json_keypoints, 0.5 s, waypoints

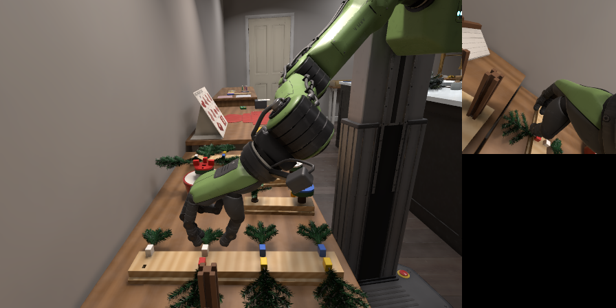R 385 -658 910, -10 -13 -99, -23 -96 15, 27, tips 15 26 124, 24 67 126, 6 67 126, -10 40 66. Base. Camera 736 -658 1170, -94 10 -32, 12 99 -5
{"arm": {"points": [397.8, -643.1, 1028.8, 390.6, -635.9, 906.9, 379.9, -680.6, 913.8], "thumb": [15.3, 25.8, 124.2], "index": [24.0, 67.4, 125.8], "middle": [6.3, 67.2, 125.6], "ring": [-10.3, 40.2, 65.7]}, "base": [0.0, 0.0, 0.000]}

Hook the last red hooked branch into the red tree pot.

{"arm": {"points": [308.8, -673.1, 913.3, 276.1, -655.8, 796.8, 268.1, -701.1, 801.5], "thumb": [15.5, 25.7, 124.2], "middle": [6.3, 67.3, 125.6], "ring": [-10.3, 40.2, 65.1]}, "base": [0.0, 0.0, -0.001]}
